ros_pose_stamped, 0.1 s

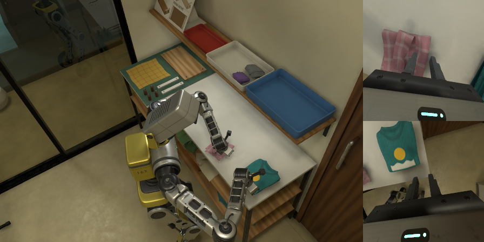R 435 -200 942, 32 12 -94, 34 -94 0, 26. L 411 148 795, 31 35 -89, 54 -83 -14, 33. Base. Camera 103 -870 2331, 4 65 -76, 98 -18 -11
right_pose: {position: {x: 0.4348, y: -0.2001, z: 0.9416}, orientation: {x: -0.970, y: -0.172, z: -0.170, w: 0.029}}
right_gripper: {position: 0.0256}
left_pose: {position: {x: 0.4110, y: 0.1481, z: 0.7953}, orientation: {x: -0.936, y: -0.260, z: -0.199, w: 0.130}}
left_gripper: {position: 0.0328}
base: {forward: 0.0000, left: 0.0000, turn_left: 0.000}

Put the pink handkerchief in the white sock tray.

right_pose: {position: {x: 0.4347, y: -0.2000, z: 0.9416}, orientation: {x: -0.970, y: -0.173, z: -0.171, w: 0.030}}
left_pose: {position: {x: 0.4132, y: 0.1477, z: 0.7833}, orientation: {x: -0.936, y: -0.258, z: -0.200, w: 0.135}}
base: {forward: -0.0002, left: 0.0000, turn_left: 0.000}
